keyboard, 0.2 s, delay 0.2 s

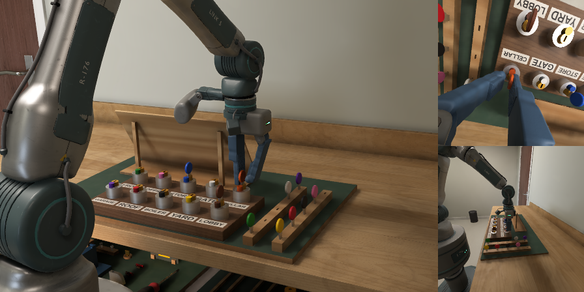R 30 419 1110, -1 100 1, -87 -1 50, 13. Camera 498, -1 30 95, 100 5 0

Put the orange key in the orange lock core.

> a1 r7 w2 z5
